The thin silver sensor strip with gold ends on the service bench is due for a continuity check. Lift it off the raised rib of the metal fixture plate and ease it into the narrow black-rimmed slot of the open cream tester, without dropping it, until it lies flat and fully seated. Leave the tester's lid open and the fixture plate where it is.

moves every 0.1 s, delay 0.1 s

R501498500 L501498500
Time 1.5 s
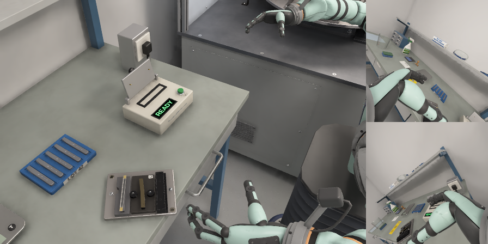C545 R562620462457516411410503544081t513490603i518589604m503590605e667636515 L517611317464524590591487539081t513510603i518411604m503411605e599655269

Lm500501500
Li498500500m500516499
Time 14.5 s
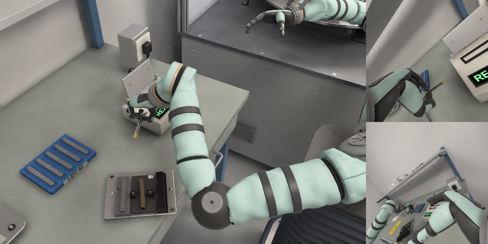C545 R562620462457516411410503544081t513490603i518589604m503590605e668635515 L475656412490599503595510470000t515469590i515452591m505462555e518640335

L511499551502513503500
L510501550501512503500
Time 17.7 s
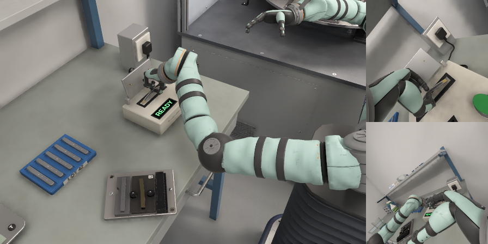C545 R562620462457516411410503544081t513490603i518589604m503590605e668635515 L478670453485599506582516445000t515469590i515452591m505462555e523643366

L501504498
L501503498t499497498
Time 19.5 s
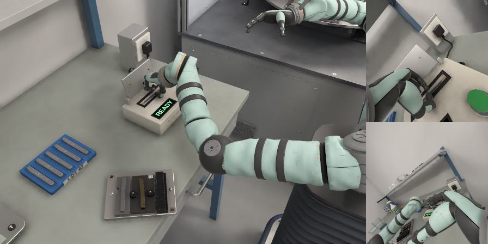C545 R562620462457516411410503544081t513490603i518589604m503590605e668635515 L478672453485599506582516445002t514471589i515450591m505462555e523644366

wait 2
L500495498
L501491498
L502485497500500501500t500500501i500499500m500501503
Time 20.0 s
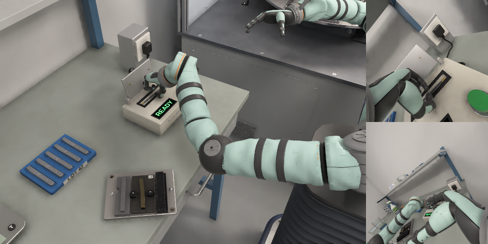C545 R562620462457516411410503544081t513490603i518589604m503590605e668635515 L478671453485599506582516445003t514471589i515450591m505462555e523643366

L503480494501500501500m500501505
L505474490505501504500t500501501m500501506e493495485
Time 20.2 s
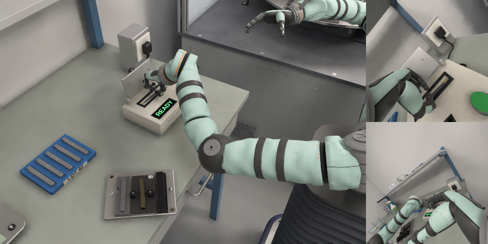C545 R562620462457516411410503544081t513490603i518589604m503590605e668635515 L478668453484599506582516445003t514472590i515449591m505463556e522642365

L506470486509501507500
L507471481512501508500m500500503
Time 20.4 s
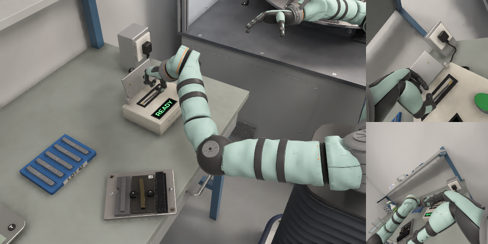C545 R562620462457516411410503544081t513490603i518589604m503590605e668635515 L479662451480597511580522445003t514472590i515449591m505464560e521642359

L508473478514501509500
L509475476515502510500
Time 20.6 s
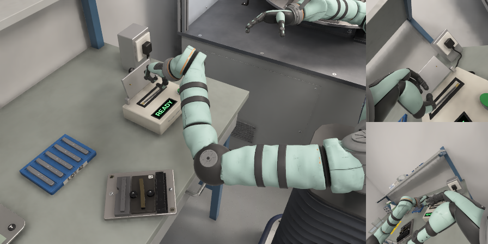C545 R562620462457516411410503544081t513490603i518589604m503590605e668635515 L481656447474594521578533447003t514472591i515449591m505464561e520644352

L510477475514502510500
L508481478511501508500
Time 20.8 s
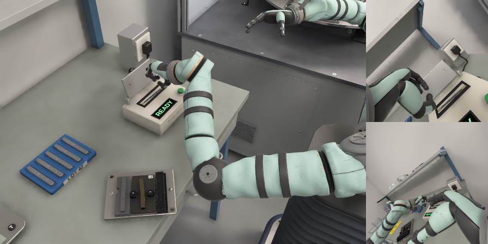C545 R562620462457516411410503544081t513490603i518589604m503590605e668635515 L482651442467589531574545450003t514472591i515449591m505464562e520646343

L506487483507501505500
L504491489504501502500
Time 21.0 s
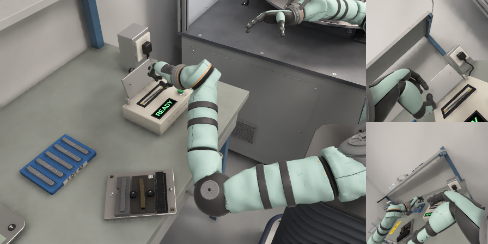C545 R562620462457516411410503544081t513490603i518589604m503590605e668635515 L484647438463585538571552453003t514472591i515449591m505464562e520647339

L503495493502500501500
hold
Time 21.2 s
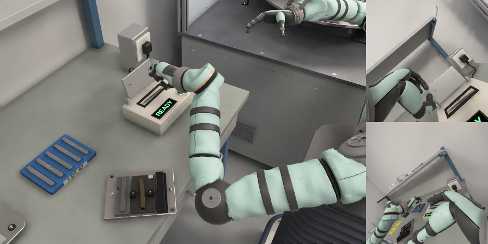C545 R562620462457516411410503544081t513490603i518589604m503590605e668635515 L485645436462583540571554454003t514472591i515449591m505464562e520648337

hold
hold
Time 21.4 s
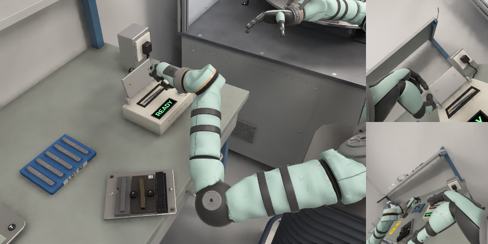C545 R562620462457516411410503544081t513490603i518589604m503590605e668635515 L485645436462583540570554454003t514472591i515449591m505464562e520648337

L501498499
hold
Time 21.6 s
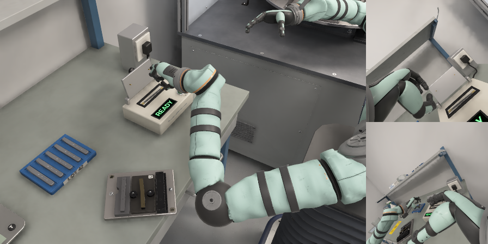C545 R562620462457516411410503544081t513490603i518589604m503590605e668635515 L485645436462583540570554454003t514472591i515449591m505464562e520648337

hold
hold
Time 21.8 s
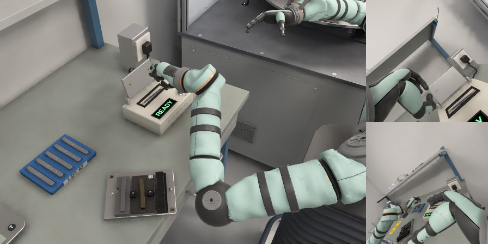C545 R562620462457516411410503544081t513490603i518589604m503590605e668635515 L485645436462583540570554454003t514472591i515449591m505464562e520648337

hold
hold
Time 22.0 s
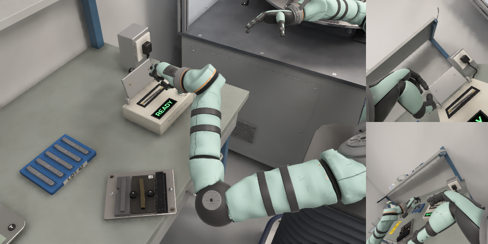C545 R562620462457516411410503544081t513490603i518589604m503590605e668635515 L485645436462583540570554454003t514472591i515449591m505464562e520648337

done
